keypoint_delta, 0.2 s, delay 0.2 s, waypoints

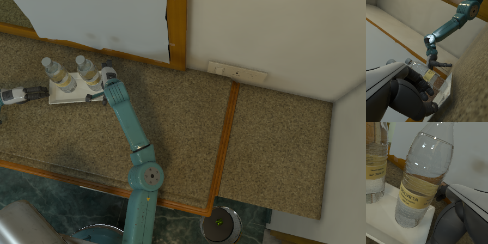R -300 1099 457, -36 93 2, -6 -5 100, 96, tips 16 -30 113, 21 122 113, 4 124 114. L -528 1096 413, 67 68 31, -70 71 -3, 14, tips 15 -32 124, 21 -62 126, 4 -61 125. Camera 1900, 0 96 27, 100 0 0

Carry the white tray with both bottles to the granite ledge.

R502501507505500496495500495t498498497i500504496m500503497 L494506512502502491507495493t500501500i500499500m500498500
